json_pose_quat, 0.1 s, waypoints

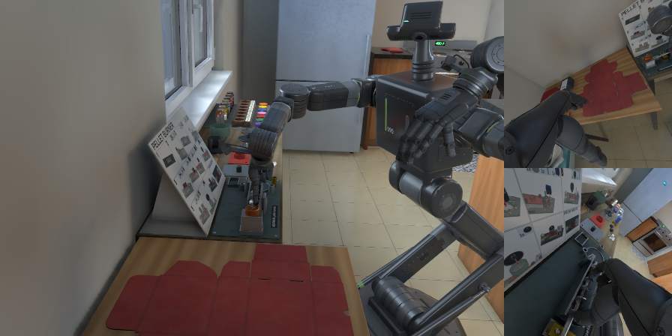R 542 -55 59, 0 1 -100, -26 -96 -1, 46, tips 14 5 124, 15 88 125, 6 45 63, -10 43 56, -22 42 51. L 328 429 334, 0 0 -100, -100 0 0, 96, tips 15 12 123, 21 -106 124, 4 -106 125, -13 -107 122, -28 -104 102. Base. Camera 922 1155 630, -27 -89 -36, -96 28 2
{"right": {"position": [0.542, -0.055, 0.059], "rotation": [0.005, -0.991, 0.134, -0.001], "gripper": 0.046, "thumb": [0.014, 0.005, 0.124], "index": [0.015, 0.088, 0.125], "middle": [0.006, 0.045, 0.063], "ring": [-0.010, 0.043, 0.056], "little": [-0.022, 0.042, 0.051]}, "left": {"position": [0.328, 0.429, 0.334], "rotation": [0.001, 0.707, -0.707, 0.000], "gripper": 0.096, "thumb": [0.015, 0.012, 0.123], "index": [0.021, -0.106, 0.124], "middle": [0.004, -0.106, 0.125], "ring": [-0.013, -0.107, 0.122], "little": [-0.028, -0.104, 0.102]}, "base": [0.000, 0.000, 0.000]}

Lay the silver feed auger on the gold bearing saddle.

{"right": {"position": [0.542, -0.055, 0.058], "gripper": 0.031, "thumb": [0.016, 0.021, 0.124], "index": [0.016, 0.073, 0.125], "little": [-0.021, 0.041, 0.052]}}
